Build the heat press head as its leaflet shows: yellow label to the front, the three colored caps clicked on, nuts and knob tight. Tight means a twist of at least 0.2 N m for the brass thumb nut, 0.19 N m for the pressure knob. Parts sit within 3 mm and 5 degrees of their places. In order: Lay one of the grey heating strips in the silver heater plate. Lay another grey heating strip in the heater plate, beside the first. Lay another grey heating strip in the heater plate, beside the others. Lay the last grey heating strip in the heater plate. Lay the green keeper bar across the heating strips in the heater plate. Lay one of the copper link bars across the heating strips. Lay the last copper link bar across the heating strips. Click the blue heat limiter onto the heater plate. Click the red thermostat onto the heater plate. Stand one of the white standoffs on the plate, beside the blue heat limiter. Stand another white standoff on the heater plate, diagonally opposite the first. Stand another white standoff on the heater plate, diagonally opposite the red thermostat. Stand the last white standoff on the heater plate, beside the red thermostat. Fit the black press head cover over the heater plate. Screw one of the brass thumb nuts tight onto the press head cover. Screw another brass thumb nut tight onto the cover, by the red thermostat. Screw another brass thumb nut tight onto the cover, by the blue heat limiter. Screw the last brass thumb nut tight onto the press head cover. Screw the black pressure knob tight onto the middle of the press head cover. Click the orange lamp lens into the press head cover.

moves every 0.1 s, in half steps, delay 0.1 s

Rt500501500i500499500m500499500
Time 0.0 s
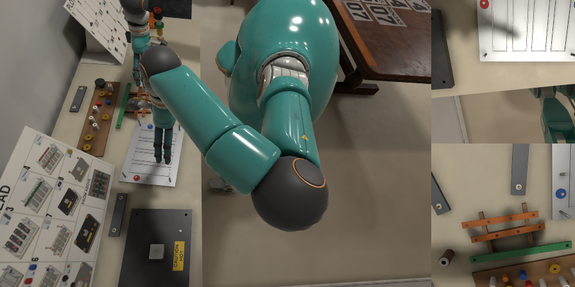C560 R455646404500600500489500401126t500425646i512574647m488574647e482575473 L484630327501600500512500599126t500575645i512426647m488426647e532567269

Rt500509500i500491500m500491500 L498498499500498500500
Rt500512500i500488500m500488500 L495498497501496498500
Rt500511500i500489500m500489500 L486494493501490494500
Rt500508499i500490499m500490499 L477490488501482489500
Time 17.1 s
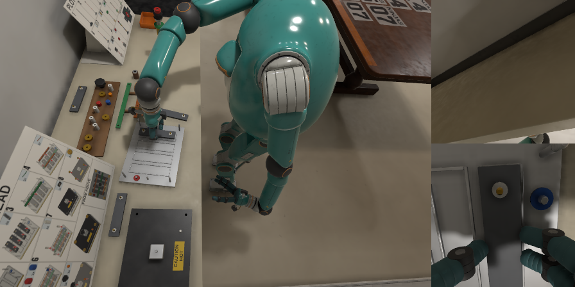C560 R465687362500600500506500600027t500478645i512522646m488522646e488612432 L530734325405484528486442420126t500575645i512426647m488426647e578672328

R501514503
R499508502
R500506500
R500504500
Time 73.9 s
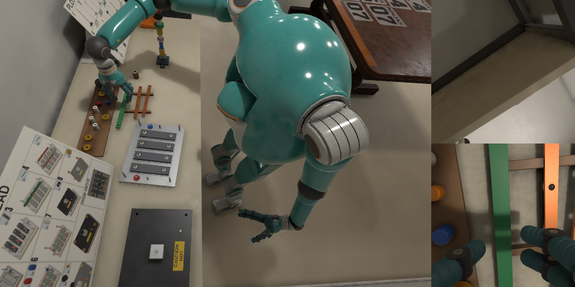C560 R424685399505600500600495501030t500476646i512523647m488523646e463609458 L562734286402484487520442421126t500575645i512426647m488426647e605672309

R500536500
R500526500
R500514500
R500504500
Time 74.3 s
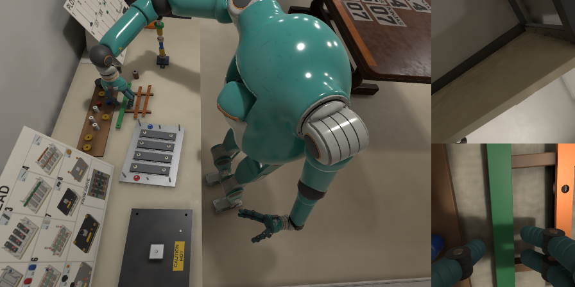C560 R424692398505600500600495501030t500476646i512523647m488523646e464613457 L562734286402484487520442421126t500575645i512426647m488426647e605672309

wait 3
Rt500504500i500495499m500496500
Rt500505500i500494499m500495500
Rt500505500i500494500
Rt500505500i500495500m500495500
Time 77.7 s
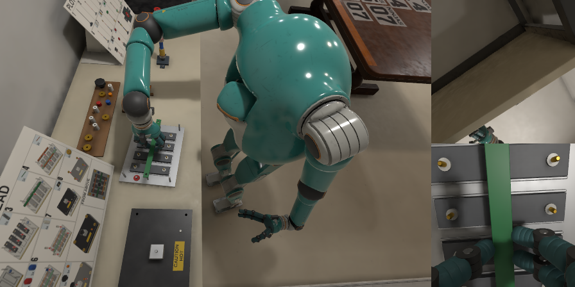C560 R464683344505600500600495494013t500485645i512515646m488515646e458618419 L562734286402484487520442421126t500575645i512426647m488426647e605672309

R500500500
hold
hold
R501504498500502500500
R504508497502502501500
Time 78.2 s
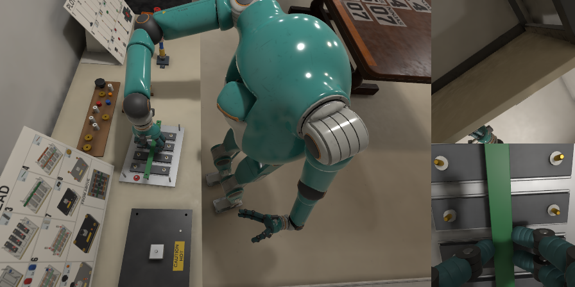C560 R463684344505600499600495494013t500485645i512515646m488515646e458618419 L562734286402484487520442421126t500575645i512426647m488426647e605672309

R504510497502502501500
R501510498
R500510500
R500508500
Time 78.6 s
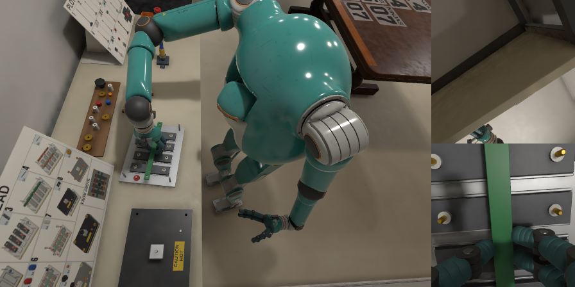C560 R464686344505600500600495493013t500485645i512515646m488515646e458619418 L562734286402484487520442421126t500575645i512426647m488426647e605672309

R500506500
R500506500
hold
hold
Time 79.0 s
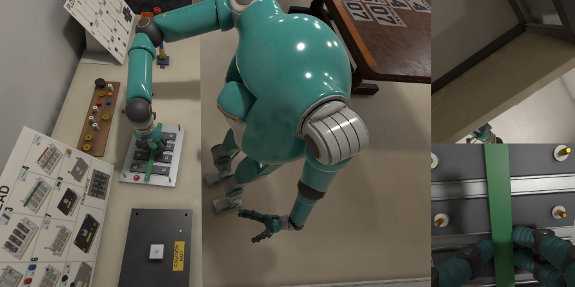C560 R464688344505600500600495493013t500485645i512515646m488515646e459620418 L562734286402484487520442421126t500575645i512426647m488426647e605672309

hold
R500500500t500505499i500496499m500496499
Rt500501500i500499500m500499500
Rt500499500i500502500m500502500
Rt500498500i500503500m500503500
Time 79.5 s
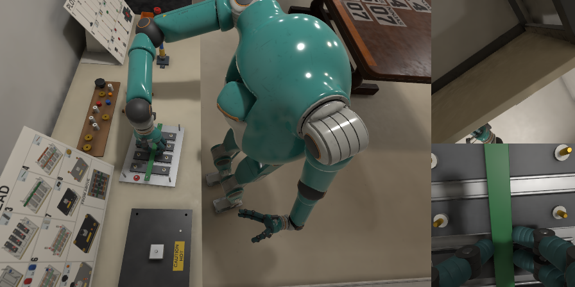C560 R464688344505600500600495493016t500483646i512516647m488516647e459620418 L562734286402484487520442421126t500575645i512426647m488426647e605672309

Rt500496500i500504500m500504500
Rt500497500
Rt500497500
hold
Ri500501500m500501500
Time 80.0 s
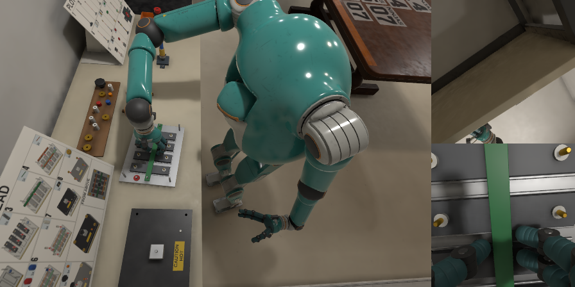C560 R464688344505600500600495493023t500479646i512520647m488520647e459620418 L562734286402484487520442421126t500575645i512426647m488426647e605672309

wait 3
R500490500
R500476500
R498468508500484500500
R495468522500458500500
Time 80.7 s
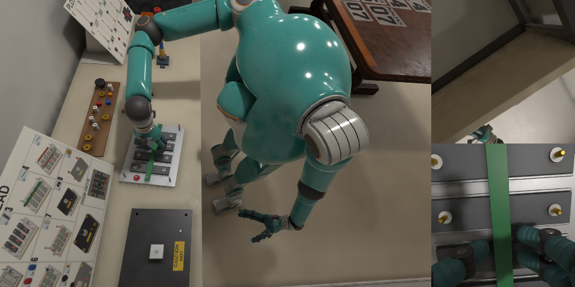C560 R464685344505600500600496494024t500479646i512520647m488520647e458619418 L562734286402484487520442421126t500575645i512426647m488426647e605672309

R490472537500436500500
R485480551501420498500
R485488560501414498500
R483494563498412499500
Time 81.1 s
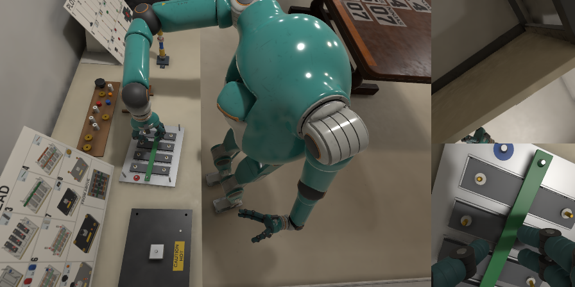C560 R461679353504600503590495544024t500479646i512520647m488520647e456613425 L562734286402484487520442421126t500575645i512426647m488426647e605672309

R482498565500412500500
R485500564501412498500
R483498563501412498500
R482500565501412498500
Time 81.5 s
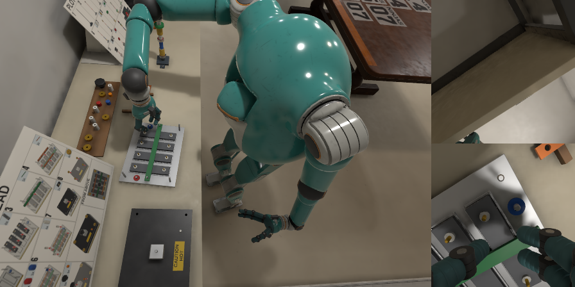C560 R458679367502600504544495590024t500479646i512520647m488520647e456609437 L562734286402484487520442421126t500575645i512426647m488426647e605672309

R483500563500412500500
R485500564500412500500
R485500564500412500500e516470556
R485500564501412498500
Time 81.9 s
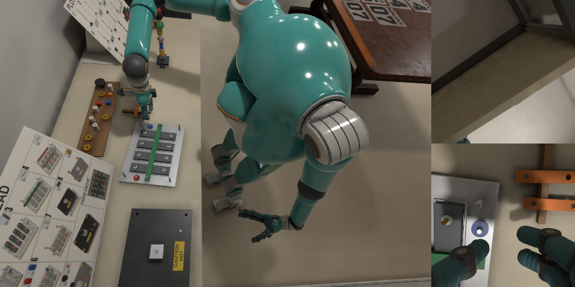C560 R454679381499600505480495598024t500479646i512520647m488520647e459604450 L562734286402484487520442421126t500575645i512426647m488426647e605672309

R483498563500412500500
R484502566500412500500
R482500565500412500500
R483500563500412500500
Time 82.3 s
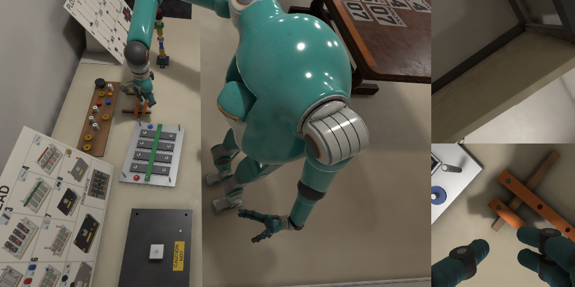C560 R450679395496600503425495565024t500479646i512520647m488520647e464598462 L562734286402484487520442421126t500575645i512426647m488426647e604672308

R484502562500416500500
R485502555500424500500
R490506542500440500500e518482525
R494516524502464501500
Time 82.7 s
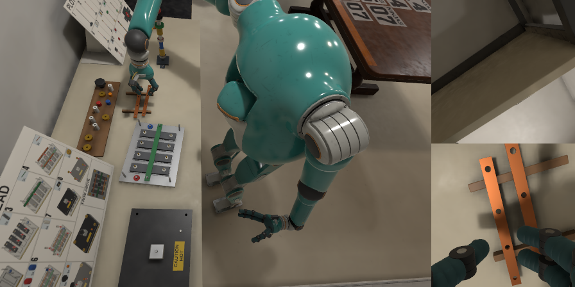C560 R447679408494600500401494512024t500479646i512520647m488520647e470593473 L562734286402484487520442421126t500575645i512426647m488426647e604672308

R497516510502484501500
R498508504500494500500
hold
hold
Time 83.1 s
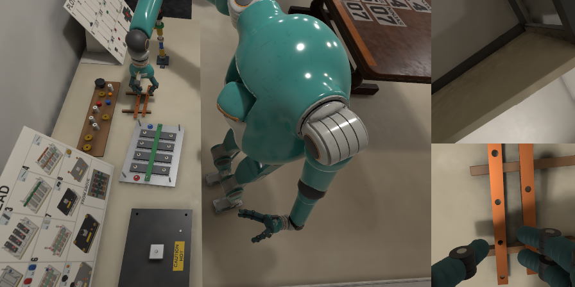C560 R446682410494600500400494500024t500479646i512520647m488520647e471593474 L562734286402484487520442421126t500575645i512426647m488426647e605672309

hold
Rt500499500i500501500
hold
R500506500
R502518501
R504530502
R503540504
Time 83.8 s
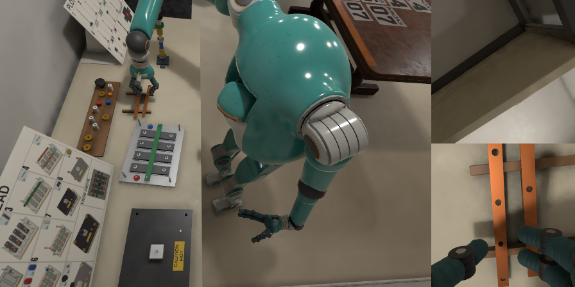C560 R446684410494600500400494500026t500478646i512521647m488520647e471594474 L562734286402484487520442421126t500575645i512426647m488426647e605672309

R501540503
R502532501
R500518500500500500500
R500508500
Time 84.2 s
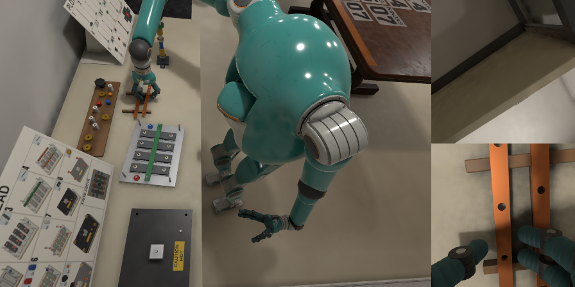C560 R447692410495600500400495500025t500478646i512521647m488520647e471598473 L562734286402484487520442421126t500575645i512426647m488426647e605672309

hold
hold
hold
Rt500506500i500495500m500495500
R500500500
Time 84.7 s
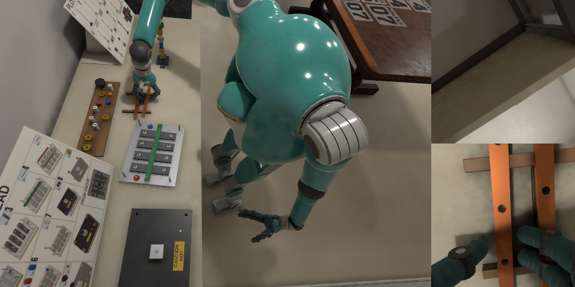C560 R447692410495600500400495500025t500478646i512521647m488520647e470599473 L562734286402484487520442421126t500575645i512426647m488426647e605672309

Rt500506500i500495500m500495500
Rt500506500i500495500m500495500
Rt500506500i500495500m500495500
Rt500506500i500495500m500494500
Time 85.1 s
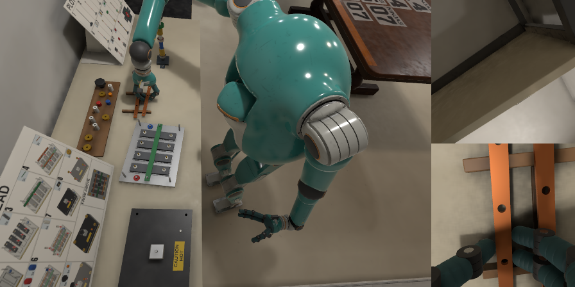C560 R447692410495600500400495500011t500486646i512515647m488515647e470599473 L562734286402484487520442421126t500575645i512426647m488426647e605672309

Rt500503499i500498499m500498499
Rt500506497i500496498m500496498
Rt500509495i500493496m500493496
Ri500493497
R500492500t500510496i500492497m500492497
R500476500i500493498
